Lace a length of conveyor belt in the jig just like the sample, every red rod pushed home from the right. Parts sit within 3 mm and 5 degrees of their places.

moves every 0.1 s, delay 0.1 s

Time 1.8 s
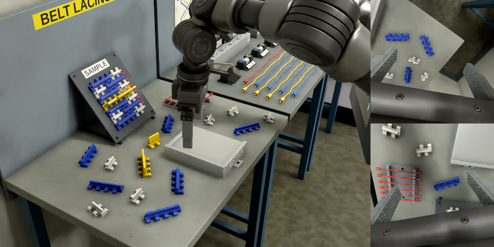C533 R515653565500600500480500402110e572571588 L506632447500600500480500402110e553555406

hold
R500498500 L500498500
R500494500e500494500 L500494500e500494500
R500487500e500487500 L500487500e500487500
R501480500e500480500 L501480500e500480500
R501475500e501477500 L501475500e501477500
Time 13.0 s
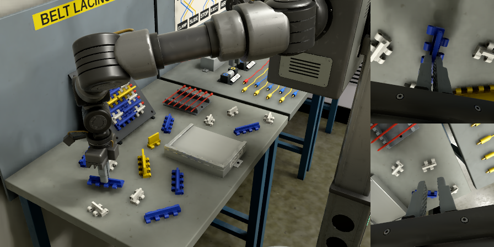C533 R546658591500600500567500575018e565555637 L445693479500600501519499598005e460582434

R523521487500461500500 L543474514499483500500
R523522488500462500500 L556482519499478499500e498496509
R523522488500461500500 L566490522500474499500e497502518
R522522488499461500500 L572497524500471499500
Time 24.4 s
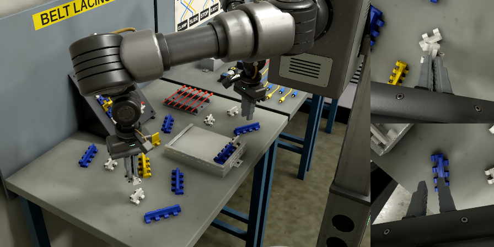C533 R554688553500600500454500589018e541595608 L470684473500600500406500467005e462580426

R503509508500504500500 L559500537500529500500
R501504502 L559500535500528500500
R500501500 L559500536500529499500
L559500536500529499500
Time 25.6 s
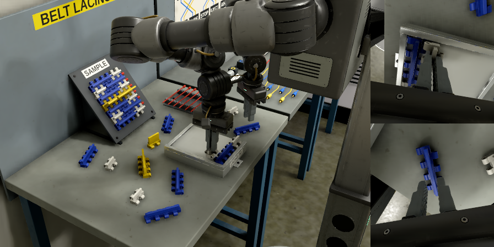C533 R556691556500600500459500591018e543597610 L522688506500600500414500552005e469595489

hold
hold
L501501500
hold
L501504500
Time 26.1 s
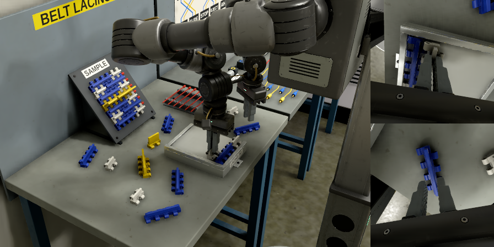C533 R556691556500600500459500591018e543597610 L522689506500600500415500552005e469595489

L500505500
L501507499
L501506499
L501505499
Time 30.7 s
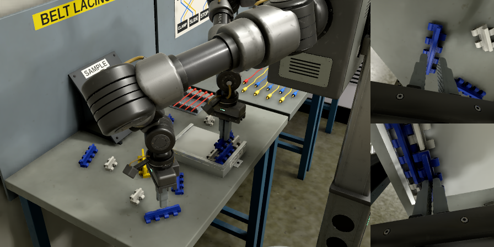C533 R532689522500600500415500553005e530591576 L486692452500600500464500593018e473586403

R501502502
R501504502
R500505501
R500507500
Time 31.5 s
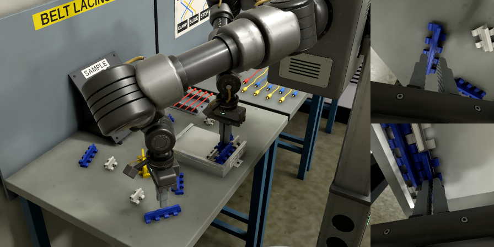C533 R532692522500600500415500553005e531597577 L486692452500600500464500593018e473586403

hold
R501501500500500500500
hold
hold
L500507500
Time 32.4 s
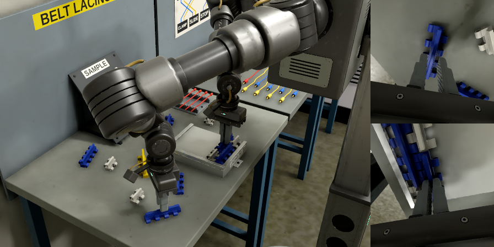C533 R533692522500600500415500553005e531597577 L486699452500600500464500593018e473590404

hold
L500500500
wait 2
R500501500500500500513 L500500501500499500482
hold
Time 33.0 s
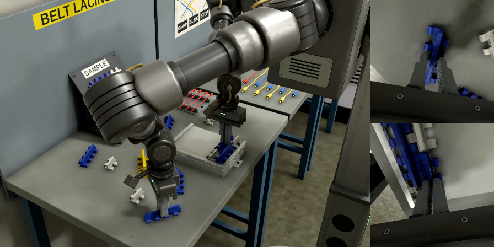C533 R533692522500600500415500553005e531597577 L486700452500600500464500593018e473591405

L500500500
hold
hold
hold
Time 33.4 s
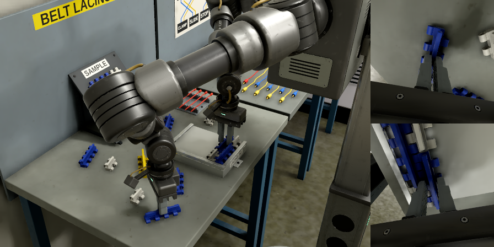C533 R533693522500600500415500553018e531598576 L486700452500600500463500593005e473591405

R500495501 L500494500
R500486502 L500486500
R502479507500501500500 L503477505500499500500
R505477516500502500500 L507473512500497500500
R507479529500503500500 L513471523500494500500
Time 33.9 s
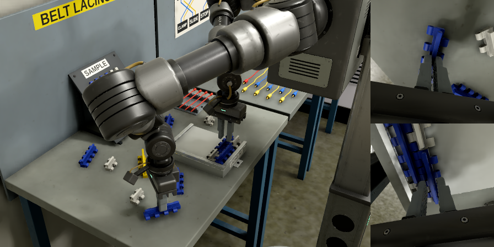C533 R533687523500600500415500553018e531593580 L486694452500600500463500593005e473588404

R509481542500503500500e505477539 L518471534500490500500e480491538
R511488554500504500500e510475549 L525476546500487500500
R514498565500505499500e519483559 L531484556499484500500
R516506571500506499500e530497568 L535493562499482499500
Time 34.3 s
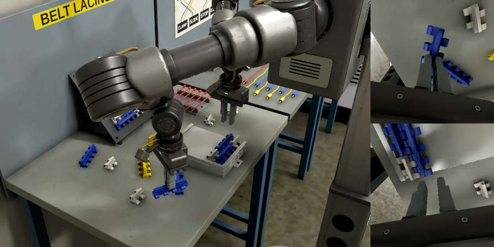C533 R536681540499600500418499557018e534585597 L494684466499600501450499587005e463586425

R517509575500507500500e541505573 L537496566499480499500
R517511571500507500500e545506567 L537498566500480500500
R516514565500506500500e546505558 L538498566500480500500
R513515553500504500500 L536500560500482500500
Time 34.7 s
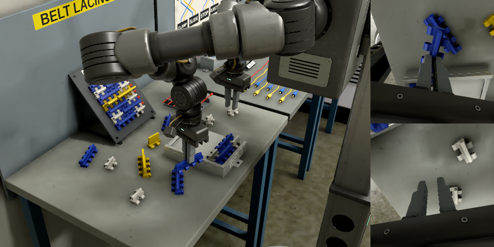C533 R542685568500600500423500564018e550587623 L507683491500600500430500571005e461590466

R510513542500503500500 L531504552501484500500e520503573
R507512529500503500500 L524509540501487500500e520501556
R504510518 L517511531501490500500e517502540
R501508509 L511511520500494499500
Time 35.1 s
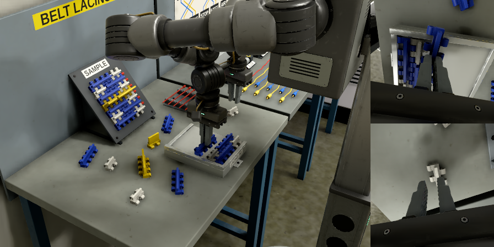C533 R546690583500600499426500567018e561589634 L518685511499600500417500556005e468591490

R500504503 L506511510500497499500
L502509502
L500505499
hold
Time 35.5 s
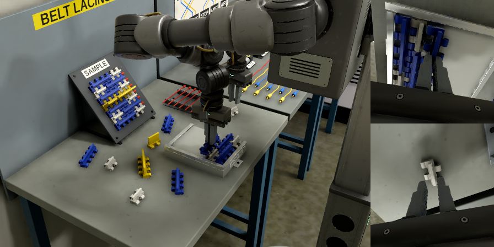C533 R546691585500600500426500568018e562589634 L520689515500600500415500553005e470594491

L500500500
hold
hold
L500501500
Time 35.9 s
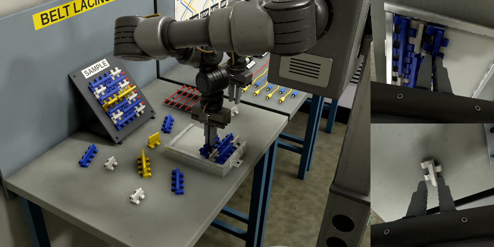C533 R546691585500600500426500568018e562589634 L520689515500600500415500553005e470594491

hold
L500503500
L500505500
L500507500
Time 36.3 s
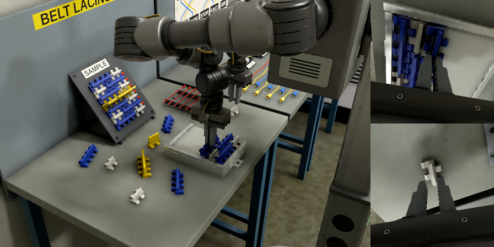C533 R546691585500600500426500568018e562589634 L520690515500600500415500553005e470595491

L501507499
L501505499
L500503499
hold
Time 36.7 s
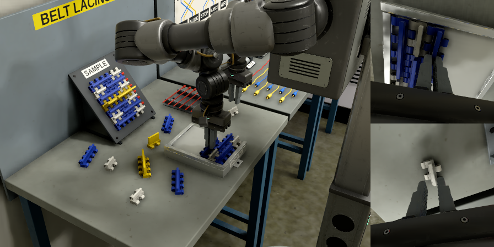C533 R546691585500600500426500568018e562589634 L520692514500600500415500553005e470597491

hold
hold
R499509499
R498517499501500500500
R498523499
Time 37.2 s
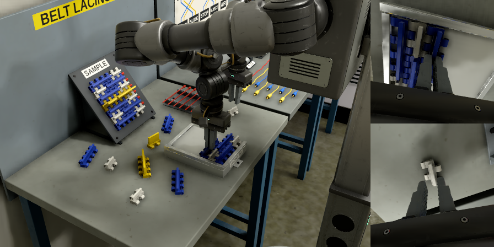C533 R546695585500600500426500568018e562592633 L520692514500600500415500553005e470597490

R498520499 L500500500
R499513499
R500505500
hold
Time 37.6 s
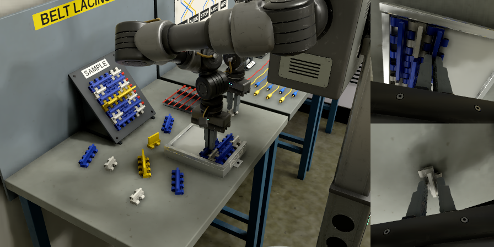C533 R545700584500600500426500568018e562596632 L520692514500600500415500553005e470597490

hold
R500500499500500500482 L500500500500499500513
hold
hold
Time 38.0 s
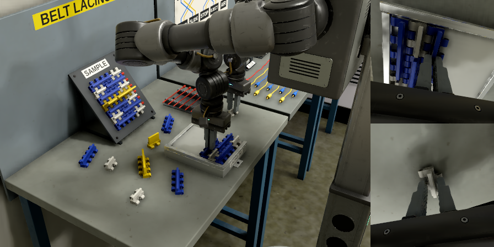C533 R545700584500600500426500568008e562596632 L520692514500600500415500552007e470597490

hold
hold
hold
R500495500 L500495500
R500486500 L499487500
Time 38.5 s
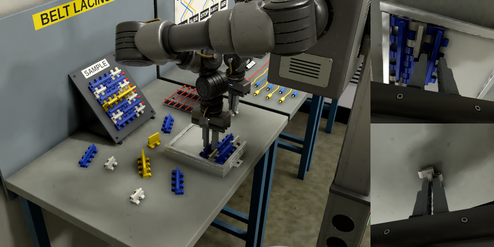C533 R545700584500600500426500568005e562596632 L520692514500600500415500552018e470597490

R499477497 L494480503500501500500
R498472491 L486478506500502500500
R495471480500498500500 L475480511500504500500
R491470469500497499500 L463482515500505500500e489472486
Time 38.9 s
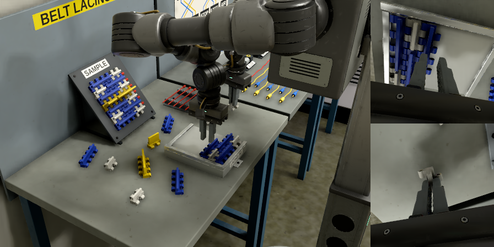C533 R544690581499600500426499567005e559589631 L516684516500600500416500554018e468589489

R487475457500495499500 L451488520500506500500
R484484447500494499500e458491454 L441499525500507500500
R483493438500493500500e456498443 L437509527500508500500
R481499433500493500500 L439514526500508500500
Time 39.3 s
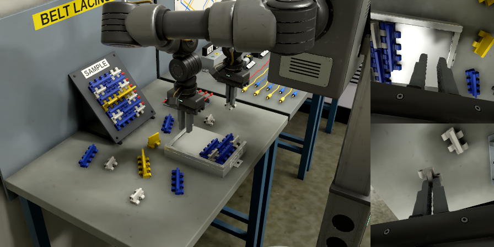C533 R538683559500600500420500561005e544585615 L492683527501600500422501563018e464582483

R481503435500494500500 L448515522501507501500
R484507441500494500500 L458514518501505501500
R487509450499495500500 L469512514500504501500
R490509460499496501500 L480510510
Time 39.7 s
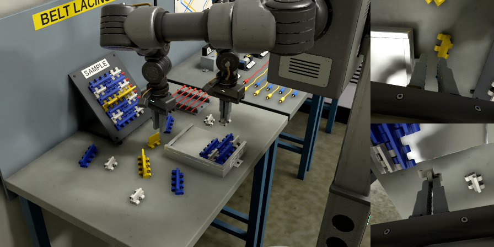C533 R533685539501600501417500555005e533589593 L477688532500600500426500567018e465584484

R492509472500497501500 L490508505500502501500
R495509484500498501500 L496504502
R498507492
R500504497
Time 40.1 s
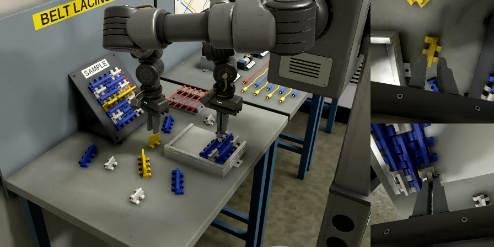C533 R530689531500600500415500553005e532593585 L474690534500600500427500569018e465586485

hold
hold
hold
hold
R499501500
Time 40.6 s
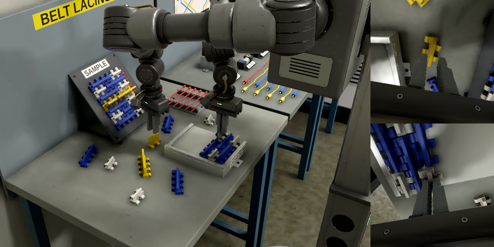C533 R530689531500600500415500553005e532593585 L474690534499600500427500569018e465586485

R499503501
R500505501
R501507500
R501507499
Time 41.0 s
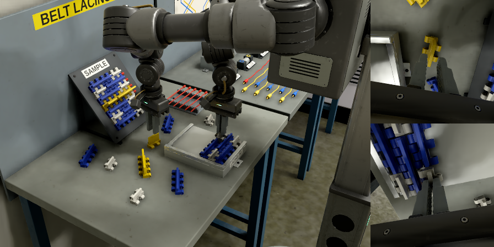C533 R530691531500600500415500553005e532594585 L474690534499600500427500569018e465586485

R501506499
R500503499
hold
R500500500
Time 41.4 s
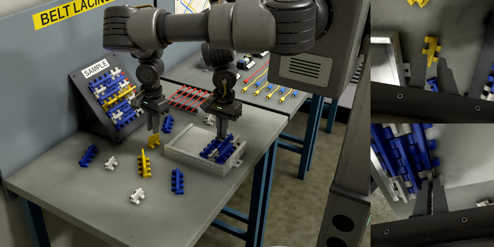C533 R530692531500600500415500553005e532595584 L474690534499600500427500569018e465586485

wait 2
L501507500
L501514499500500499500
L501519499e503511502
L500517500e503509503
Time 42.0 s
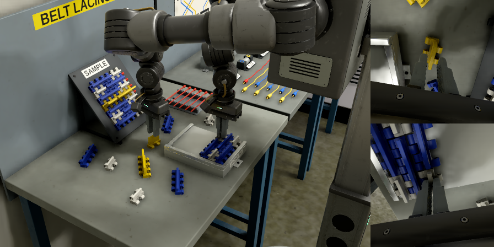C533 R530692531500600500415500553005e532595584 L474694533500600500427500569018e466588485

L500512500
hold
hold
hold
R500500500500500500513 L500499499500500500482
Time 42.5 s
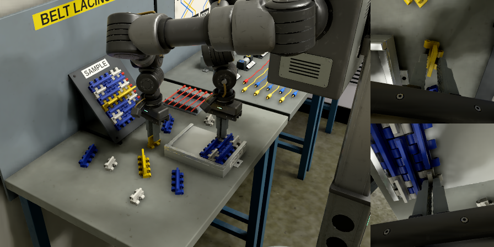C533 R530692531500600500415500553005e532595584 L474697533500600500427500569018e467590486

L500500500
L500500500
hold
R500495500
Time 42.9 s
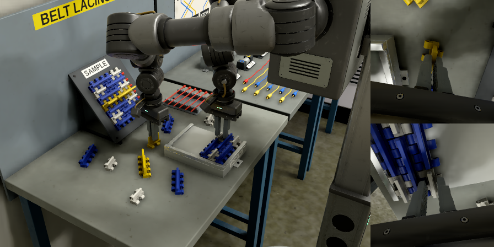C533 R530692531500600500415500553018e532595584 L474697533500600500427500569005e467590486

R500486501
R500480507500499500500 L500495500
R501479517500498500500 L500487500
R502480531500496500500 L504478499
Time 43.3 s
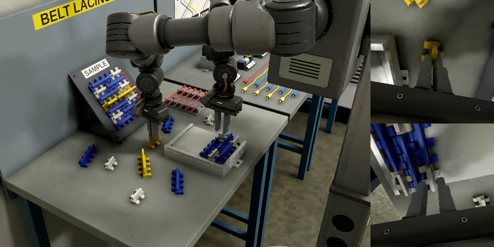C533 R530686533500600500414500552018e532591588 L474695533500600500427500569005e466589485

R502481543500495500500 L511474495500499500500
R502488556500493499500 L520472490500497500500
R503499566500492499500 L529473483500495500500
R504509571500492500500e532494559 L540477477500494500500e495486489
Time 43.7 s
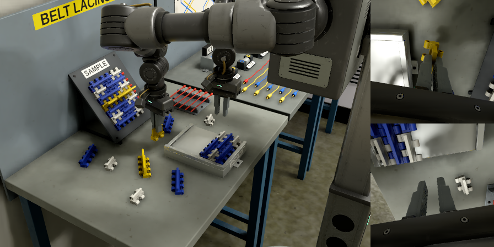C533 R531682553500600500410500544018e538584606 L481685530500600500425500566005e464583481

R503514569500492500500 L550485471500492500500
R503514560500493500500 L553495470499491500500
R503514551500494500500 L552503470499491499500
R502512537500495500500 L544508475500493499500
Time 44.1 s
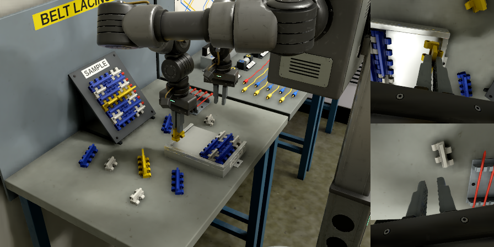C533 R532687577500600500406500535018e551584624 L500682519500600500418499557005e463583480

R501510524 L535509480500495499500
R500507514500498500500 L524509486500496500500e506513509
L514509491e504508507
L508507495
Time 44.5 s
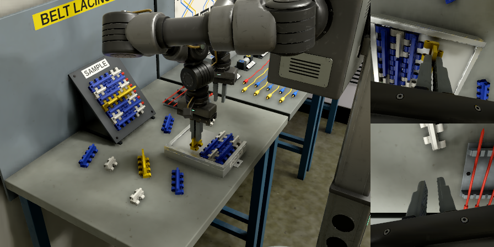C533 R532690584500600500405500532018e555585628 L511686513500600500415500552005e465589483

L503504498
hold
hold
hold
L500500500
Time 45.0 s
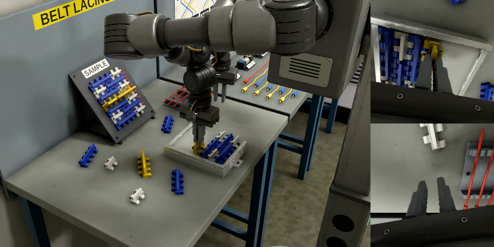C533 R532690584500600500405500532018e555585628 L511686513500600500415500553005e466590483

L500501499
L500503499
L501505499
L501506500
L501507500
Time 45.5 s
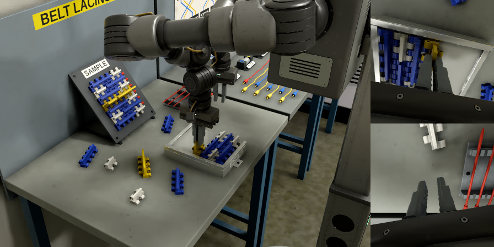C533 R532690584500600500405500532018e555585628 L511688512500600500415500553005e466591483

L501506499
hold
L501501499
hold
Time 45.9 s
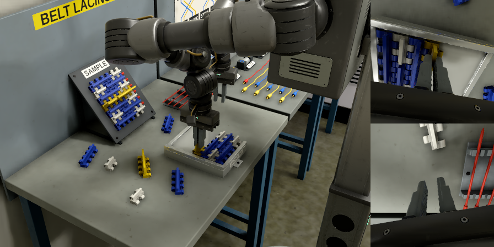C533 R532690584500600500405500532018e555585628 L512690512500600500415500553005e466593483

hold
L500500500500500500513
hold
hold
hold
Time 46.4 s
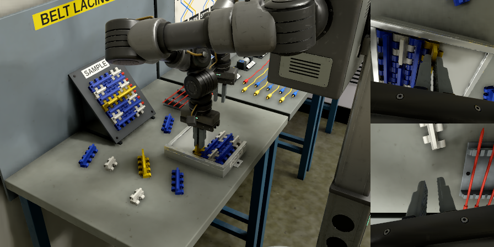C533 R532690584500600500405500532018e555585628 L512690512500600500415500553018e466593483

L500495500
L499487499500499500500
L493480499500497500500
L485478497500493500500
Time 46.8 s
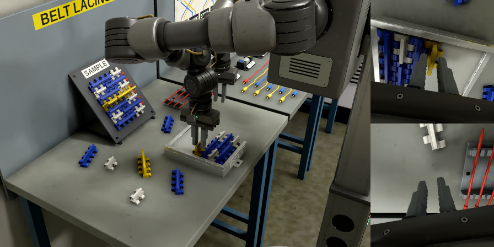C533 R532690584500600500405500532018e555585628 L511687512500600501414500552018e465589482

L473480495500487500500
L461483491500481500500
L448490489500476500500
L438500487500472500500
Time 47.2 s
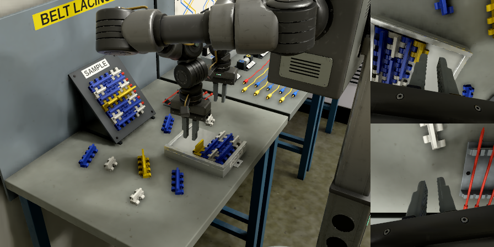C533 R532690584500600500405500532018e555585628 L500679510500600501406500535018e460582470

L437511487500471499500e493496455
L442517488500473500500e497504466
L453519490500478500500e499506477
L466518493500483500500e500509485
